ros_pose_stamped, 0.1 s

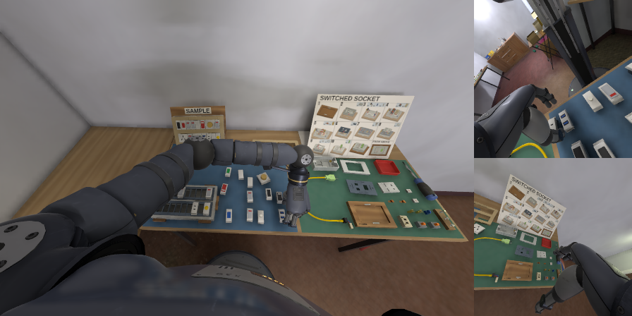R 360 -470 351, 0 0 -100, 97 -25 0, 96, tips 15 -12 123, 21 106 124, 4 106 125, -13 107 122, -28 104 102. L 350 -114 75, -1 0 -100, 98 19 -1, 53, tips 15 -13 124, 24 -81 126, 6 -80 125, -10 -40 66, -22 -39 59. Base. Camera 122 17 656, 59 14 -80, 23 -97 0
right_pose: {position: {x: 0.3599, y: -0.4698, z: 0.3512}, orientation: {x: 0.789, y: 0.614, z: 0.000, w: 0.001}}
right_gripper: {position: 0.0960}
right_thumb: {thumb_x: 0.0150, thumb_y: -0.0120, thumb_z: 0.1231}
right_index: {index_x: 0.0211, index_y: 0.1056, index_z: 0.1242}
right_middle: {middle_x: 0.0040, middle_y: 0.1063, middle_z: 0.1253}
right_ring: {ring_x: -0.0125, ring_y: 0.1067, ring_z: 0.1216}
right_little: {little_x: -0.0281, little_y: 0.1044, little_z: 0.1022}
left_pose: {position: {x: 0.3497, y: -0.1139, z: 0.0752}, orientation: {x: -0.635, y: -0.772, z: 0.002, w: 0.002}}
left_gripper: {position: 0.0528}
left_thumb: {thumb_x: 0.0149, thumb_y: -0.0129, thumb_z: 0.1243}
left_index: {index_x: 0.0236, index_y: -0.0810, index_z: 0.1257}
left_middle: {middle_x: 0.0061, middle_y: -0.0805, middle_z: 0.1254}
left_ring: {ring_x: -0.0097, ring_y: -0.0402, ring_z: 0.0657}
left_little: {little_x: -0.0216, little_y: -0.0394, little_z: 0.0593}
base: {forward: 0.0000, left: 0.0000, turn_left: 0.000}

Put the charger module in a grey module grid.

right_pose: {position: {x: 0.3599, y: -0.4702, z: 0.3510}, orientation: {x: 0.789, y: 0.614, z: 0.000, w: 0.001}}
left_pose: {position: {x: 0.3498, y: -0.1141, z: 0.0720}, orientation: {x: -0.635, y: -0.773, z: 0.003, w: 0.001}}
left_gripper: {position: 0.0529}
left_thumb: {thumb_x: 0.0150, thumb_y: -0.0136, thumb_z: 0.1243}
left_index: {index_x: 0.0236, index_y: -0.0812, index_z: 0.1257}
left_middle: {middle_x: 0.0060, middle_y: -0.0803, middle_z: 0.1253}
left_ring: {ring_x: -0.0097, ring_y: -0.0401, ring_z: 0.0653}
left_little: {little_x: -0.0211, little_y: -0.0396, little_z: 0.0585}
